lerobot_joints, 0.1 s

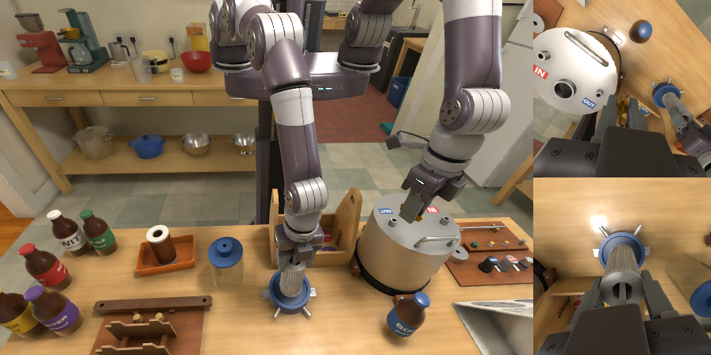R joints -17 76 9 62 0 33 8, 533 -48 162, 0 0 -100, 14 -99 0, 55. L joints -1 40 29 72 0 40 29, 524 184 316, -1 0 -100, 47 -88 -1, 18. Torso joints 938. Base. Camera 851 -145 695, -76 6 -64, 6 100 2
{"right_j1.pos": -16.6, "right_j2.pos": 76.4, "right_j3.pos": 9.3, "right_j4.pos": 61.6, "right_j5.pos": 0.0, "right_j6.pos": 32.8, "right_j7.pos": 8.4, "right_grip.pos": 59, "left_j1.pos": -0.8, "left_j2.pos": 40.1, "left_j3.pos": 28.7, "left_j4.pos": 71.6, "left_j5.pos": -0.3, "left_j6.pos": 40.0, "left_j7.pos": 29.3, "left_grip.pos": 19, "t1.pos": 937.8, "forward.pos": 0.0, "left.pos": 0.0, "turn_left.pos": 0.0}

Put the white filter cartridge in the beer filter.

{"right_j1.pos": -16.5, "right_j2.pos": 76.8, "right_j3.pos": 9.3, "right_j4.pos": 61.3, "right_j5.pos": 0.0, "right_j6.pos": 32.6, "right_j7.pos": 8.4, "right_grip.pos": 53, "left_j1.pos": -0.8, "left_j2.pos": 40.1, "left_j3.pos": 28.7, "left_j4.pos": 71.6, "left_j5.pos": -0.3, "left_j6.pos": 40.0, "left_j7.pos": 29.4, "left_grip.pos": 0, "t1.pos": 937.9, "forward.pos": -0.2, "left.pos": 0.0, "turn_left.pos": 0.0}
